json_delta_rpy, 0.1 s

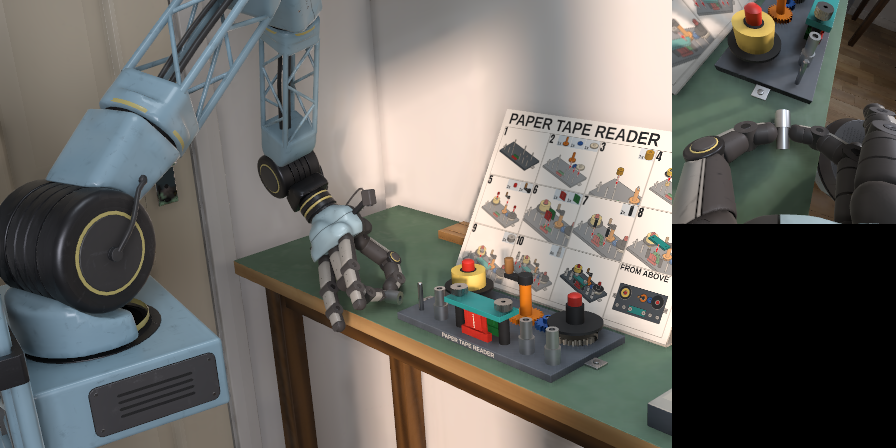R 580 224 16, 23 -68 -70, -90 -42 11, 13, tips 0 -21 158, 30 109 169, 0 16 160, -30 107 170. Base. Camera -125 -1006 621, 43 85 -32, 87 -48 -9

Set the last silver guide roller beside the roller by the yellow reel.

{"arm": {"position": {"x": 0.0, "y": -1.1, "z": 3.0}, "rotation": {"roll": 1.7, "pitch": 0.8, "yaw": -3.5}, "grip": 0.00, "index": {"index_x": 0.0, "index_y": -1.6, "index_z": 1.1}, "ring": {"ring_x": 0.0, "ring_y": -3.3, "ring_z": 1.8}}}
